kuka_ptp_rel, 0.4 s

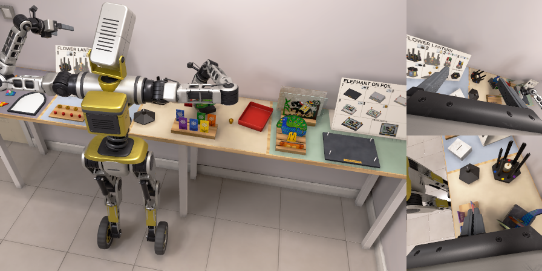R joints 45 99 -52 121 -56 66 -69, 318 -308 230, 6 55 -83, 99 -11 0, 2. L joints 6 83 58 125 -66 86 40, 324 308 529, 74 -45 -51, -26 -88 40, 110. Torso joints 463. Base. Camera -1220 -496 1376, 73 5 -69, 9 -100 3

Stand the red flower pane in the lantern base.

R: PTP_REL {A1 3.98, A2 -18.60, A3 6.13, A4 -0.33, A5 -17.25, A6 2.97, A7 30.90}
R: GRIP(0.4)
L: PTP_REL {A1 0.04, A2 -0.05, A3 0.07, A4 0.04, A5 0.02, A6 0.08, A7 0.03}
